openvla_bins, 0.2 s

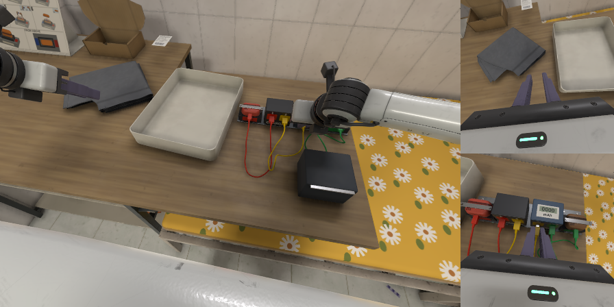R 226 -90 600, 10 0 99, 98 14 -10, 12. L -373 -158 517, 12 -7 99, 98 16 -11, 28. Base. Head 11 54. Camera 490, 0 -58 -81

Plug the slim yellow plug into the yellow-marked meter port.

129 125 129 128 128 128 0 128 128 128 128 128 128 55 128 128 128 128 128
